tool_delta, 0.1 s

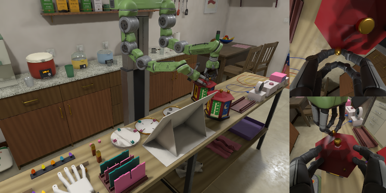R 426 528 1284, 72 57 41, 49 0 -87, 80, tips 18 -48 147, 18 48 147, -18 48 146, -18 -48 146. L 519 536 1371, 5 98 17, -96 0 27, 11, tips 19 13 145, 18 -13 146, -18 -5 143, -18 5 143. Base. Camera 709, 0 46 89, 100 0 0

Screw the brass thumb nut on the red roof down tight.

R495499503500499500501t500500500i500500500m500502500r500499500 L503492499511500558490t500476488i500535479m500525485r500475484 B500500500
